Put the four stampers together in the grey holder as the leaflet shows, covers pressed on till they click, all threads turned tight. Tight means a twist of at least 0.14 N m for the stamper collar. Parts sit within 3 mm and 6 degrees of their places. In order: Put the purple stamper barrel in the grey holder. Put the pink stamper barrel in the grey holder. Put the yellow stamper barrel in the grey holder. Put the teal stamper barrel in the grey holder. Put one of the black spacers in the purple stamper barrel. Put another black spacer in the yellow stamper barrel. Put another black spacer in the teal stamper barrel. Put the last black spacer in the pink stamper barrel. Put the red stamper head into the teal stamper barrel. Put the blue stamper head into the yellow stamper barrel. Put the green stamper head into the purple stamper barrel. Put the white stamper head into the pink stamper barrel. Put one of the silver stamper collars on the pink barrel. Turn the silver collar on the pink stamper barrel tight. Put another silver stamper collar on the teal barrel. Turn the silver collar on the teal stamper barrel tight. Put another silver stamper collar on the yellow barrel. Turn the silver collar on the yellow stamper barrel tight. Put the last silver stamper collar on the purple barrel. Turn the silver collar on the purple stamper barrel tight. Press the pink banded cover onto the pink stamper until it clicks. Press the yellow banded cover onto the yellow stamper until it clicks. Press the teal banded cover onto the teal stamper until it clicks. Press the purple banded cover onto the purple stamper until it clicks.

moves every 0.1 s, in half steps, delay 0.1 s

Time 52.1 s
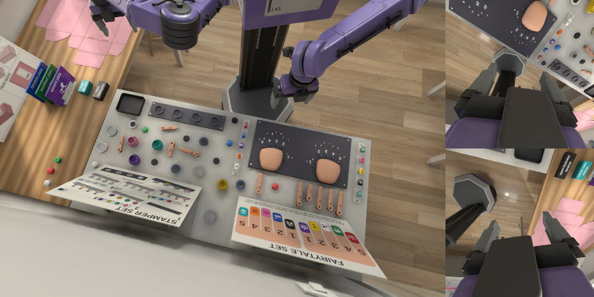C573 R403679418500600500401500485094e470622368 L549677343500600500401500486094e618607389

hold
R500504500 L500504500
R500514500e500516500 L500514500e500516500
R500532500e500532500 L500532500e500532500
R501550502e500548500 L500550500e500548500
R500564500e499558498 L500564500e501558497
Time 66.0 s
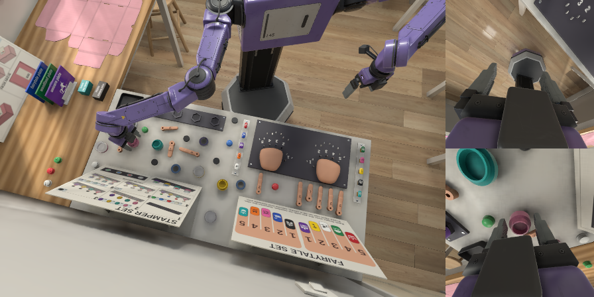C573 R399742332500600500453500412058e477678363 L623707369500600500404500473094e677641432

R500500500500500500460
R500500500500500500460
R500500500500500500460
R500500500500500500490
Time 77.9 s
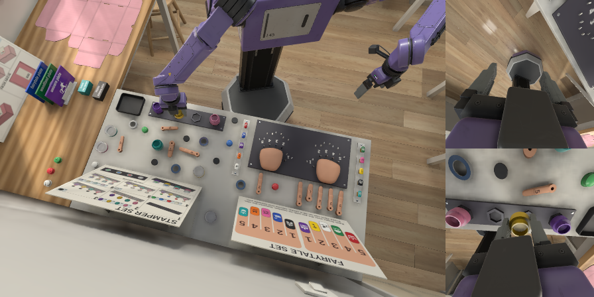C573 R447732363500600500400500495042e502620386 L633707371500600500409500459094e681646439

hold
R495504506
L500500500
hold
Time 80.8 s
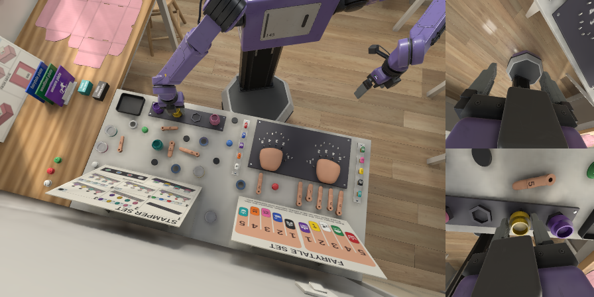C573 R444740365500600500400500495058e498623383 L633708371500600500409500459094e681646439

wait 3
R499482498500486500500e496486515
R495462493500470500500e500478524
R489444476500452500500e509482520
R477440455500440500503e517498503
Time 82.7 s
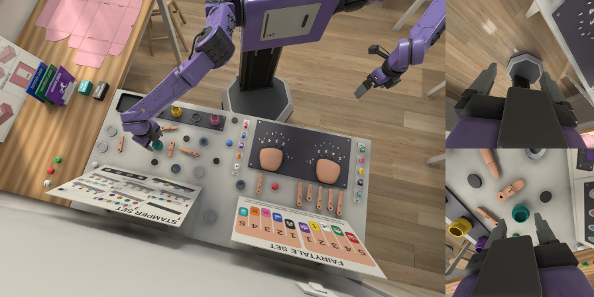C573 R426732328500600501452501412061e491642368 L633707371500600500409500459094e681646439

hold
hold
R502516499
R501534497
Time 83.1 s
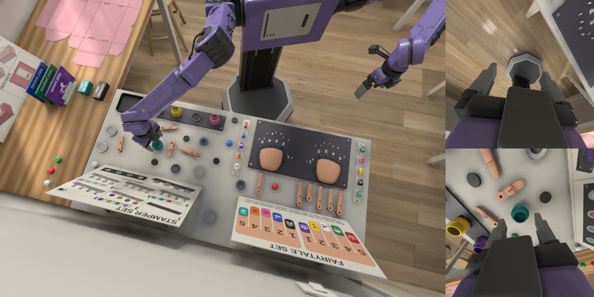C573 R426732328500600500453500412061e491642368 L633708371500600500409500459094e681646439

R501550497
R499556498
R500548500
R501534502
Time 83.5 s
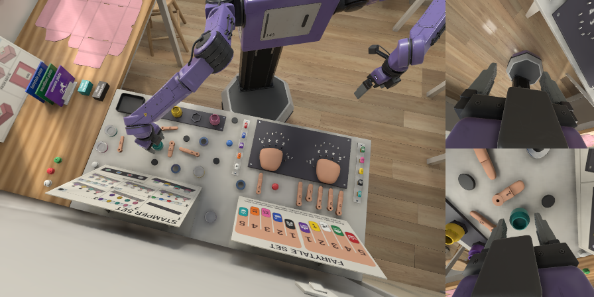C573 R426739328500600500453500412061e490645367 L633708371500600500409500459094e681646439

R501518502
hold
hold
R498500501500500500460
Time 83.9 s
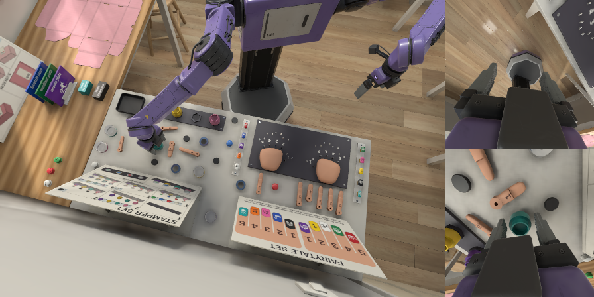C573 R426742328500600500453500412061e490648366 L633708371500600500409500459094e681646439

R500500500500500500460
R500500500500500500460
R500500500500500500490
R500500500500500500490
R500500500500500500490
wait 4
Re491492504
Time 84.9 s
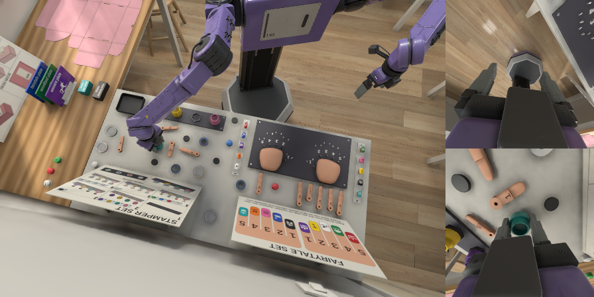C573 R426742328500600500453500412042e490648366 L633708371500600500409500459094e681646439

Re482482510
Re473474514
R501486502
R505470504e510480508
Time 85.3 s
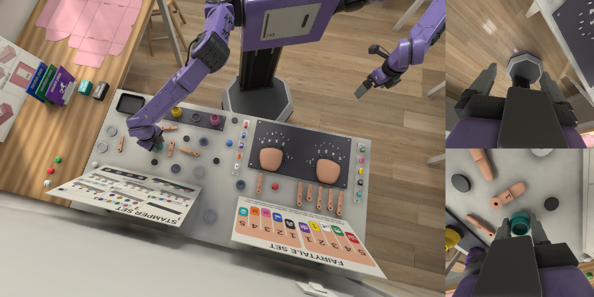C573 R426742328500600500453500412042e488646367 L633708371500600500409500459094e681646439

R520456515e542480508
R540450533500498500500e562470513
R564458551e575456524
R584472569
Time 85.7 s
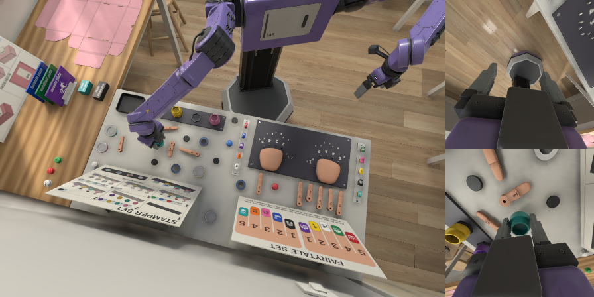C573 R431735332500600500454499411042e495640370 L633708370500600501409500459094e681646439

R594484581
R601490586502498499500e584444552
R604492588e580444559
R604492588e579448565
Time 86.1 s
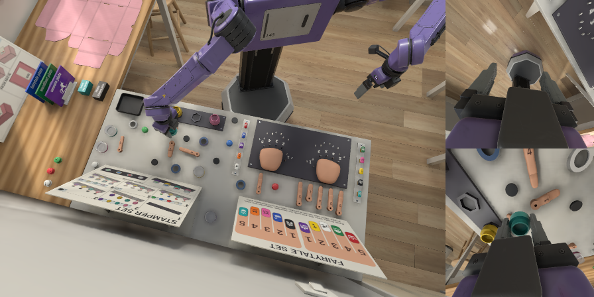C573 R446733345500600499454499411042e508631377 L633708370500600501409500459094e681646439

R602492588502498499500e565446574
R597494584e544438581
R577502566502498499500e518446568
R553512546e499462544
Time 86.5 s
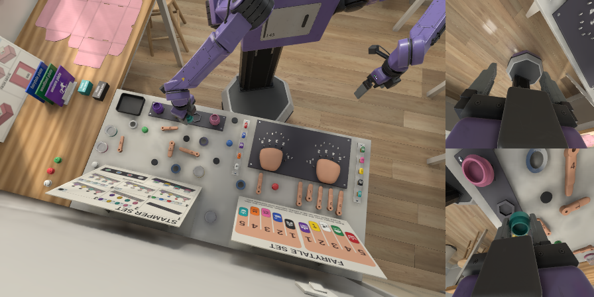C573 R461732358500600499455499411042e517622389 L633708371500600501409500459094e681646439

R529516524502498499500e492480520
Re492490506
hold
hold
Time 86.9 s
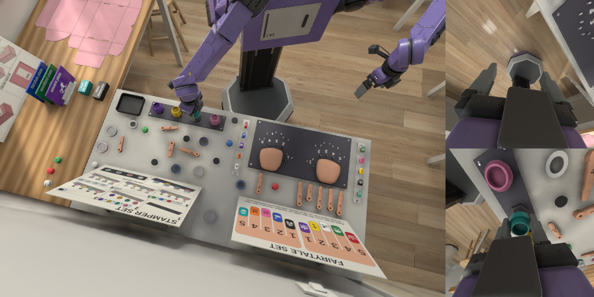C573 R465734360500600500456500410042e516620391 L633707370500600500409500459094e681646439

hold
R500512500
R502524499
R502532499
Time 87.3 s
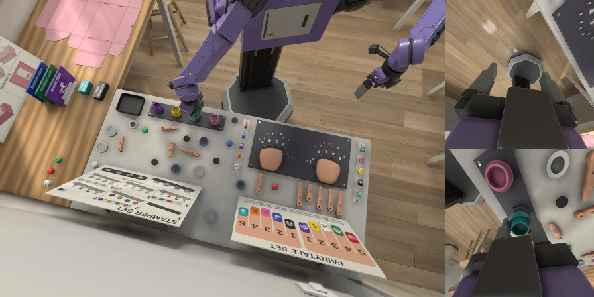C573 R465735361500600500456500410042e515620390 L633708371500600500409500459094e681646439

R500534500
R500526500
R500516500500500500516
R500508500
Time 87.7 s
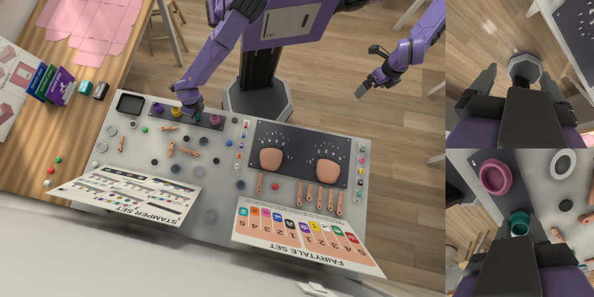C573 R465740360500600500456500410051e513622387 L633708371500600500409500459094e681646439

hold
hold
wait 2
R500478500500518500500
R498456497500536500500e524490525
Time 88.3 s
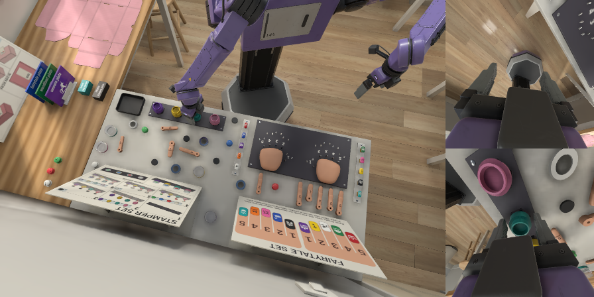C573 R465740360500600500455500410058e513622387 L633708371500600500409500459094e681646439

R492440478498556501500e523490526
R482442456500568500485e504492512
R467462421500574500500e493518476
R455488395500576500500e482546442
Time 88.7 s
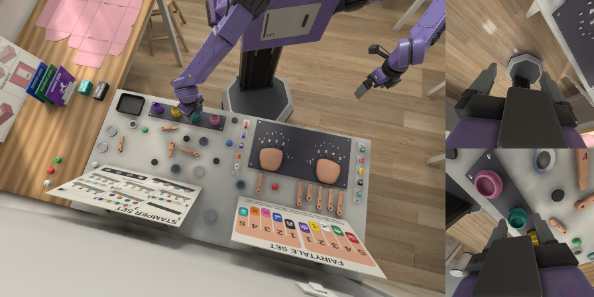C573 R464732357500600500431500427043e516621389 L633708371500600500409500459094e681646439

R453518389500576500500e481568423
R458538400500574500500e481578423 L499500498
R470550431500570500500e487572436
R483552461498562501500
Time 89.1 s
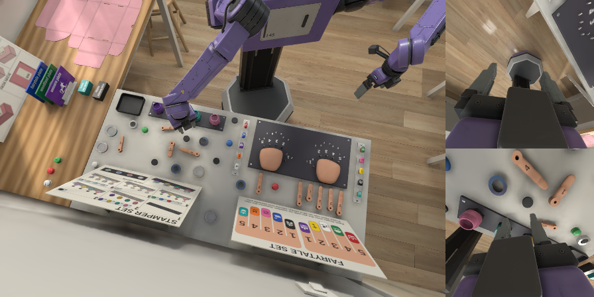C573 R457734340500600501408500461043e513632378 L633708370500600500409500459094e681646439

R491540484498542501500
R497524495
hold
hold
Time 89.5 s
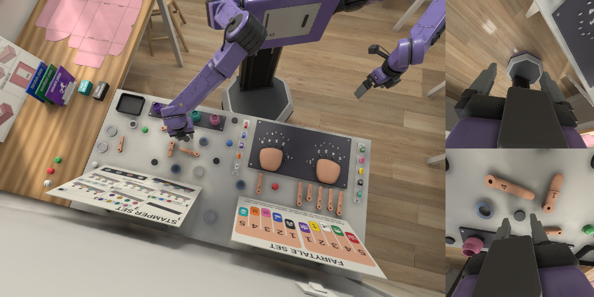C573 R455740337500600500401500483043e513637374 L633707371500600500409500459094e681646439

hold
R502516499
R501528497
R501532497
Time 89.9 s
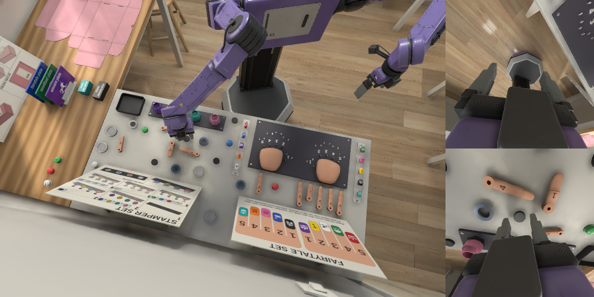C573 R455741337500600500401500483043e513637374 L633707371500600500409500459094e681646439

R500524500
R500512500
hold
hold
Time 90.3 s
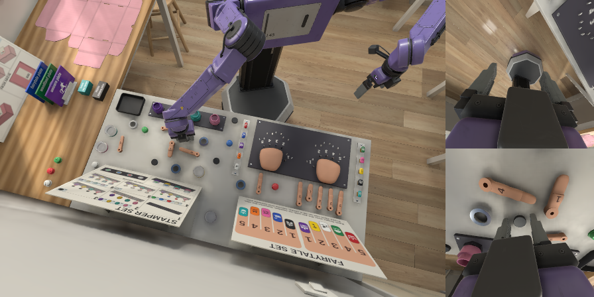C573 R455745337500600500401500483043e512640372 L633707371500600500409500459094e681646439

R500500500500500500460
R500502500500500500460
R500500500500500500462
hold
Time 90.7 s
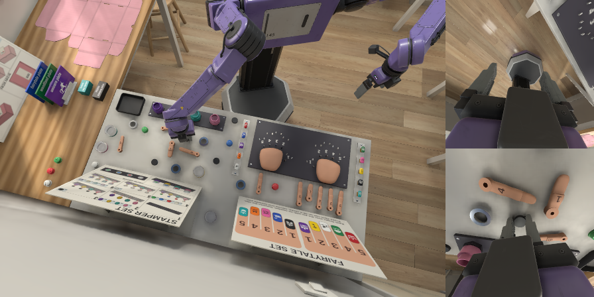C573 R455745336500600500401500483025e512640372 L633707371500600500409500459094e681646439

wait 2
R498482504
R491462511
R472444529
R447440551e474454523
R426446575e454450522
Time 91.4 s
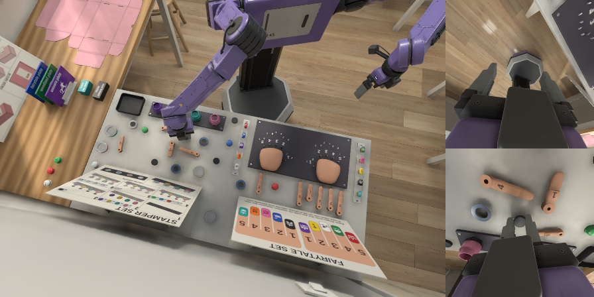C573 R453739339500600500401500483025e512635375 L633708370500600500409500459094e681646439

R409454590e440452522
R403462598e432456520
R400464602e428460523
R404464607e429462524
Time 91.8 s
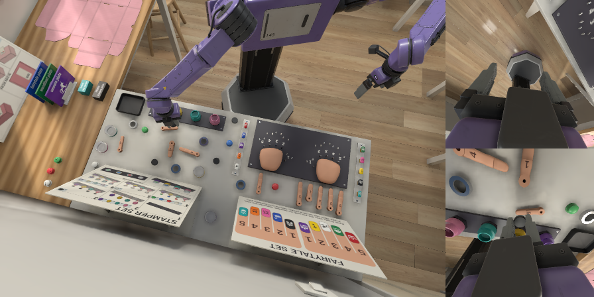C573 R439732352500600499401500483025e501628379 L633707371500600500409500459094e681646439

R410468603e432468525
R431484584e445480519
R454500556e458492509
R475508531
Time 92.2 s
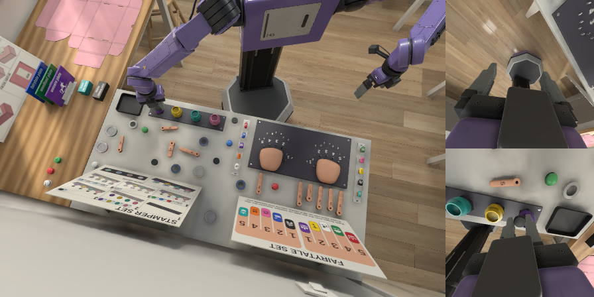C573 R426727368500600499401500483025e491623382 L633707371500600500409500459094e681646439

hold
hold
hold
hold
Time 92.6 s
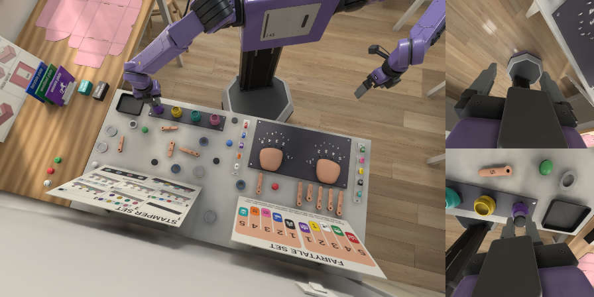C573 R424728370500600500401500483025e490623382 L633707370500600500409500459094e681646439

hold
R501512497
R502520499
R502526499
R500524500
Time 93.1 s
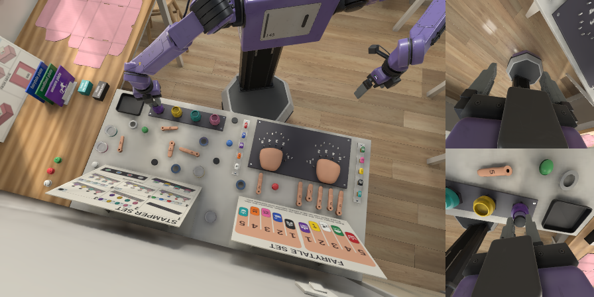C573 R424730370500600500401500483025e489624381 L633707371500600500409500459094e681646439

R500518500
R500510500500500500516
R500504500
hold
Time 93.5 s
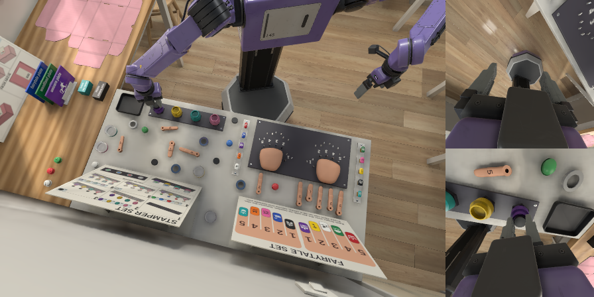C573 R424733370500600500401500483034e488625380 L633707371500600500409500459094e681646439

hold
hold
hold
R499488491
R500478478
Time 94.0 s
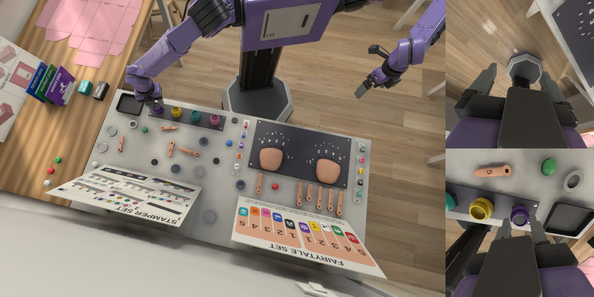C573 R424733370500600500401500483041e488625380 L633707371500600500409500459094e681646439

R499480442e512510489
R499492406e509528474
R497506376e503544462
R499514360e498558455
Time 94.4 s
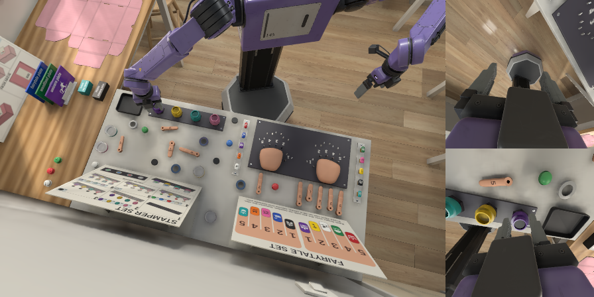C573 R423730363500600500401500483041e490627379 L633707371500600500409500459094e681646439

R498516356
R500516355e499582450
R500516355
R500518355
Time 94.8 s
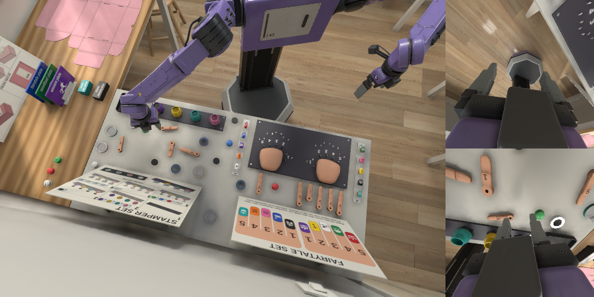C573 R423733338500600501401500483041e490641369 L633707371500600500409500459094e681646439

R500520359e477598460
R498524370e470598467
R499530403
R500536440
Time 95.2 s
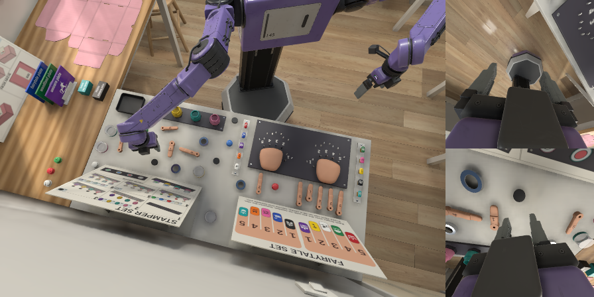C573 R423736316500600501401500483041e485656364 L633707370500600500409500459094e681646439

R500530471
hold
R499506496
hold
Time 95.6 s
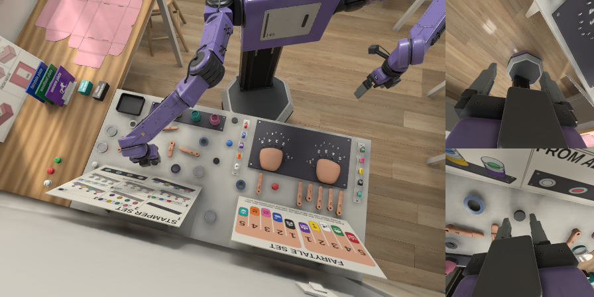C573 R423740311500600500401500483041e484660363 L633707371500600500409500459094e681646439

hold
R500514500
R501526497
R502530499
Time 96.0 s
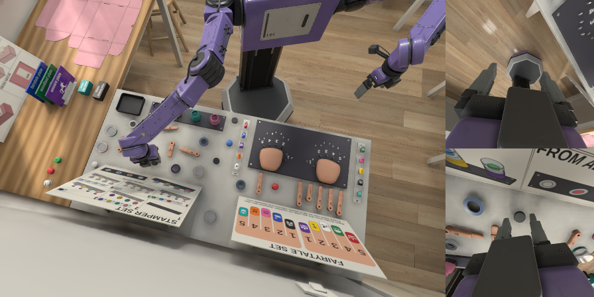C573 R423741311500600500401500483041e484660363 L633707371500600500409500459094e681646439

R501524497
hold
R500506500
hold
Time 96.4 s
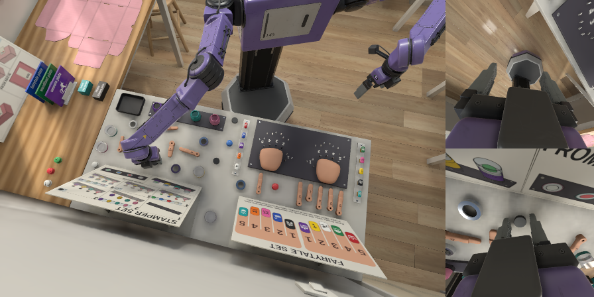C573 R423745311500600500401500483041e483663362 L633707371500600500409500459094e681646439

R499500503500502500460
R500500500
hold
R500500500
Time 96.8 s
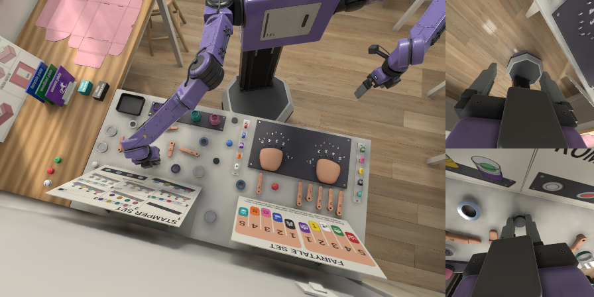C573 R423745311500600500401500484025e483663362 L633707371500600500409500459094e681646439

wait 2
R501480504 L519500504500492500500
R505460514 L541500506500484500500
R517446539 L554500509500478500500e520542532
R529442570e557422516 L557500509500476500500e522550531
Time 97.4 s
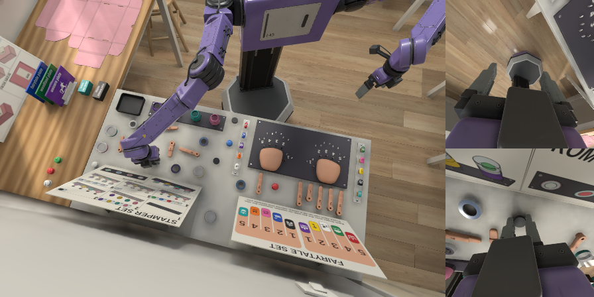C573 R423743311500600500401500484025e484661363 L635707371500600500410500456094e682647441

R540450601e572412523 L542500508
R547458621e578410532
R553466633e579416538
R554470638e577422544
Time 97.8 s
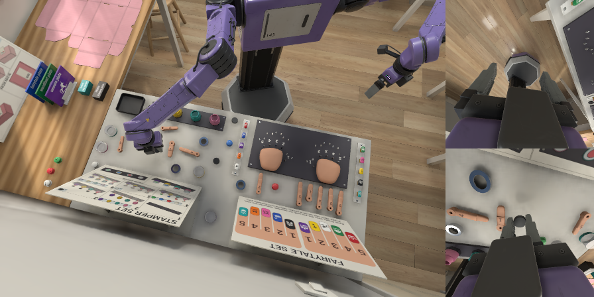C573 R429734327500600499401499484025e497645367 L643707372500600500415500447094e685653445

R556470641e570428549
R556472641
R555472640
R551476630
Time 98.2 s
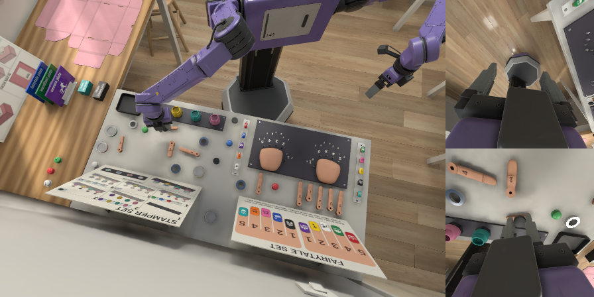C573 R437730345499600499401499484025e506636373 L643707372500600501415500447094e684653445

R540488604
R527504571
R514510539
hold
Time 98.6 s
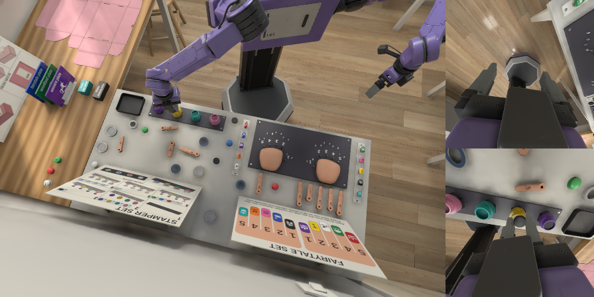C573 R444728364500600500401500484026e514630380 L643707372500600500415500447094e684653445

R502504506
hold
hold
hold
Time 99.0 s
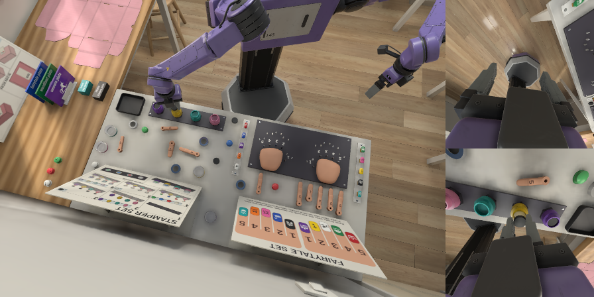C573 R444728365500600500401500484026e514630380 L643707372500600500415500447094e685653445

R500510500
R501520502
R501526502
R501524502
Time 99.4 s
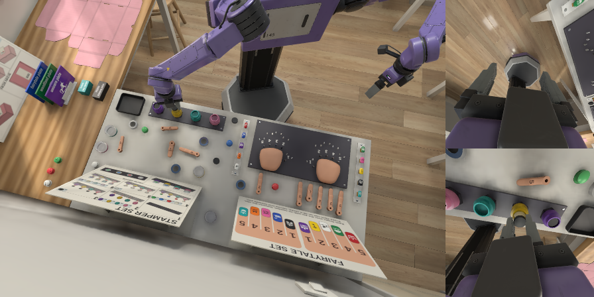C573 R444730365500600500401500484026e514630379 L643707372500600500415500447094e685653445

R502518499
R502510499500500500515e492498498
Re494496502
hold
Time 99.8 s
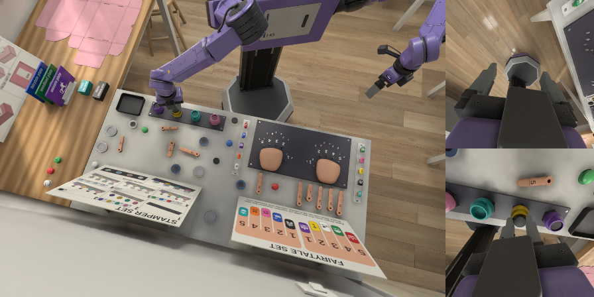C573 R445733365500600500401500484041e513631379 L643707372500600500415500447094e685653445

hold
hold
hold
R505486494
R515476483500500500503
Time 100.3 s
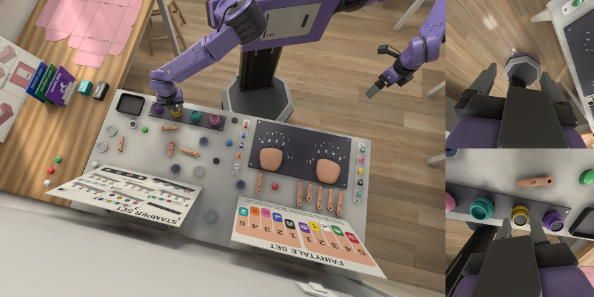C573 R445733365500600500401500484041e512631379 L643707372500600500415500447094e684653445

R536476453e531494517
R560486425e529488521
R578498402e519482524
R589504390e508480522
